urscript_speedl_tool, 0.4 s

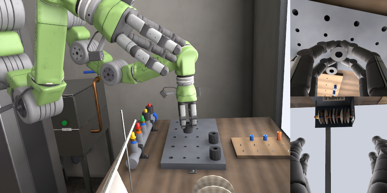R 43 41 432, 80 57 -17, 20 0 98, 126, tips 18 -74 147, 18 74 147, -18 74 147, -18 -74 147. L 121 339 813, 0 100 0, 5 0 100, 6, tips 19 11 145, 18 -11 145, -18 -11 145, -18 11 145. Base. Camera 409, -3 26 97, 99 10 0

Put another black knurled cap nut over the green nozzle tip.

speedl(in_tool([0.000, 0.000, 0.000, 0.00, 0.00, 0.00]), a=5) # right
rq_move(0) # right
set_thumb([0.000, 0.000, 0.000]) # right
set_index([0.000, 0.000, 0.000]) # right
set_middle([0.000, 0.000, 0.000]) # right
set_ring([0.000, 0.000, 0.000]) # right
speedl(in_tool([0.158, 0.065, -0.120, 0.00, -0.01, -1.45]), a=5) # left
rq_move(255) # left
set_thumb([0.000, 0.003, 0.003]) # left
set_index([0.000, 0.000, 0.000]) # left
set_middle([0.000, 0.000, 0.002]) # left
set_ring([0.000, 0.003, 0.002]) # left
set_base([0.000, 0.000, 0.000])
